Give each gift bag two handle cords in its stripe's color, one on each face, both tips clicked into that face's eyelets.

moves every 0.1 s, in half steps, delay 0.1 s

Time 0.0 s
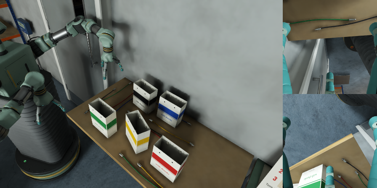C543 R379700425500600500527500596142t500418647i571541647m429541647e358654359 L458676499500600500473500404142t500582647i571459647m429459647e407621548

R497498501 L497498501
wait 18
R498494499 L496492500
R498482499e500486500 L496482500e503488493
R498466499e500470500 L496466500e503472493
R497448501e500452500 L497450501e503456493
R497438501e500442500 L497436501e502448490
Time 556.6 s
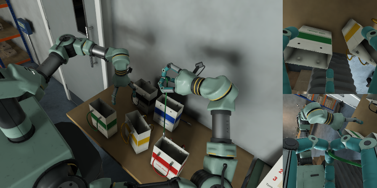C543 R527606396434534567518593469007t500488632i509505632m490506632e553625296 L481669434500600500600500505121t500569646i559465647m441466647e415610454

B500458589
B500459589
B500459588
B500460586
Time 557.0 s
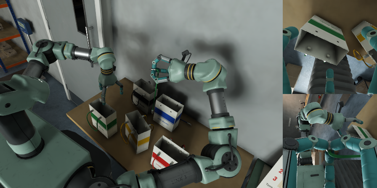C543 R517606409420534549525594475007t500488632i509505632m490506632e567625318 L463669434500600500595500530121t500569646i559465647m441466647e395610437

B499460584
B499462580
B499464575
B500468570
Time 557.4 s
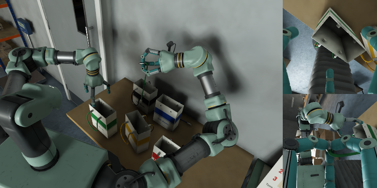C543 R505606418411534529530594481007t500488632i509505632m490506632e575625342 L447669430500600500586500551121t500569646i559465647m441466647e379610417

B500470564
B499474557
B499477549
B499481541
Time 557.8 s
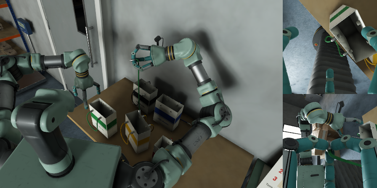C543 R496606424407534513533594487007t500488632i509505632m490506632e577625362 L436669425500600500576500565121t500569646i559465647m441466647e371610400

B499485532
B499490522
B500494513
hold
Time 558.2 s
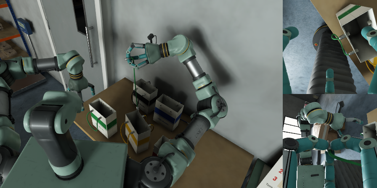C543 R491606425406534505534594489007t500488632i509505632m490506632e577625372 L431669422500600500570500571121t500569646i559465647m441466647e368610390

hold
hold
hold
hold
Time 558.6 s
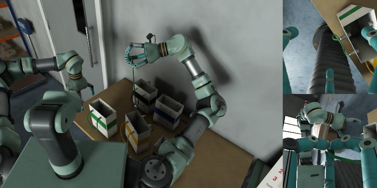C543 R490606426406534505534594490007t500488632i509505632m490506632e577625373 L430669422500600500570500572121t500569646i559465647m441466647e368610389

hold
hold
hold
hold
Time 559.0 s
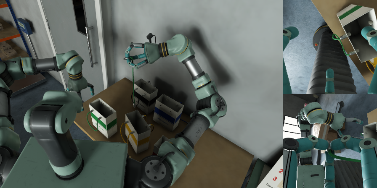C543 R490606425406534505534594490007t500488632i509505632m490506632e577625373 L431669422500600500570500572121t500569646i559465647m441466647e368610389

hold
hold
hold
L510500496
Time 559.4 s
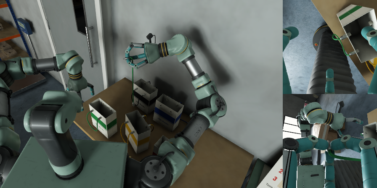C543 R490606425406534505534594490007t500488632i509505632m490506632e577625373 L430669422500600500570500572121t500569646i559465647m441466647e368610389

L527504496
L558514495500498500500
L585520493
L604524492
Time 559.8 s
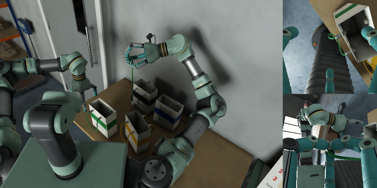C543 R490606425406535505534594490007t500488632i509505632m490506632e577625373 L436671422500600500569500572121t500569646i559465647m441466647e371611391

L606524493500498500500
L587520494
L559514493
L528506494501498498500
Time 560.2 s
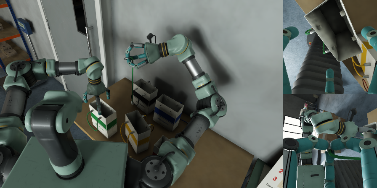C543 R490606425406534505534594490007t500488632i509505632m490506632e577625373 L454675421499600500569501573121t500569646i559465647m441466647e386613397

hold
hold
hold
hold
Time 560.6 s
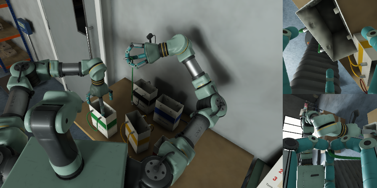C543 R490606425406534505534594490007t500488632i509505632m490506632e577625373 L456676421500600500568500573121t500569646i559465647m441466647e389614398

L496498499
L494504498
L488510497
L484522498
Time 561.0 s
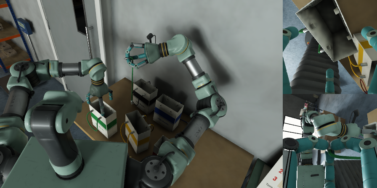C543 R490606425406534505534594490007t500488632i509505632m490506632e577625373 L456676421500600500568500573121t500569646i559465647m441466647e389614398

L483534500
L488552497
L493568497500498500500t500494500i497502500m503502500
L495580496t500493500m504502500
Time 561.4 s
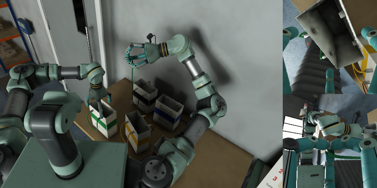C543 R490606425406534505534594490007t500488632i509505632m490506632e577625373 L453683421500600500568500573121t500569646i559466647m441466647e387618398

L496582499i497502500m504502500
L497570497i497502500m504502500
L499550497i497502500m504502500
L499526497t500499500i497502500m504503500
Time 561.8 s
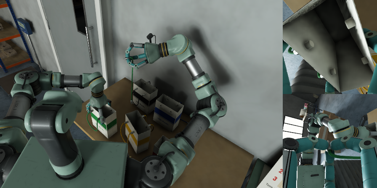C543 R490606425406534505534594490007t500488632i509505632m490506632e577625373 L453697421500600500568501574110t500562646i555468647m445468647e387627399

Lt500498500i496502500m504503500
Lt500497500i496502500m504503500
Lt500497500i496502500m505502500
Lt500501500i496502500m505502500
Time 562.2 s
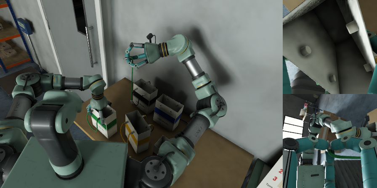C543 R490606425406534505534594490007t500488632i509505632m490506632e577625373 L453699421500600500568500574103t500561646i551470647m450471647e387629399

Li496502500m505503500
Li496503500m504503500
Li496503500m500501500
Li496503500
Li496503500
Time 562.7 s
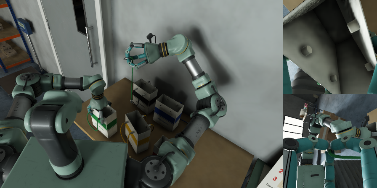C543 R490606425406534505534594490007t500488632i509505632m490506632e577625373 L453699421500600500568500574097t500563646i546473647m454473646e387629399

Li496503500
Li496503500
Lt500493500i499501500m502501500
L499492497t500489500i494504499m508504499
L498476499503504499500t500485500i489507498m513507499
L499452502505508498500t500486500i487509498m513509499
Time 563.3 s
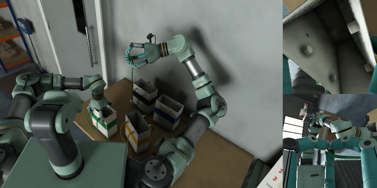C543 R490606425406534505534594490007t500488632i509505632m490506632e577625373 L453699421500600500568500574092t500560646i542474647m455473646e387629399

L500418511510520496500t500484500i487511498m511510499
L501390520517532494500i491511498m507509499
L503368531527548492500i495509499m505509499
L504356538534558490500
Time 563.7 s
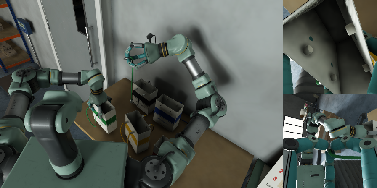C543 R490606425406534505534594490007t500488632i509505632m490506632e577625373 L454688423502600505575495567079t500557647i534477646m463476646e386622398

L506350543540564492500
L505348545541566495500i496509499
L504348543542564497500
L506348539540558501500
